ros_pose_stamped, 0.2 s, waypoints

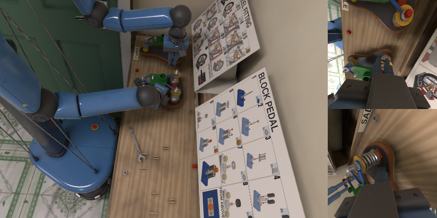R 498 15 63, 33 56 -76, -38 -66 -65, 0. L 523 148 146, 0 0 -100, 100 5 0, 12. Base. Camera 432 -544 865, 7 52 -85, 99 3 11
right_pose: {position: {x: 0.4983, y: 0.0146, z: 0.0631}, orientation: {x: -0.907, y: 0.242, z: -0.092, w: 0.332}}
right_gripper: {position: 0.0000}
left_pose: {position: {x: 0.5227, y: 0.1482, z: 0.1465}, orientation: {x: 0.690, y: 0.724, z: 0.001, w: 0.001}}
left_gripper: {position: 0.0120}
base: {forward: 0.0000, left: 0.0000, turn_left: 0.000}

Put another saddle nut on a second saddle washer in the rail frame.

right_pose: {position: {x: 0.4982, y: 0.0144, z: 0.0602}, orientation: {x: -0.908, y: 0.242, z: -0.091, w: 0.330}}
right_gripper: {position: 0.0005}
left_pose: {position: {x: 0.5417, y: 0.1259, z: 0.1505}, orientation: {x: 0.502, y: 0.865, z: -0.001, w: 0.000}}
left_gripper: {position: 0.0061}
base: {forward: 0.0001, left: 0.0000, turn_left: 0.000}
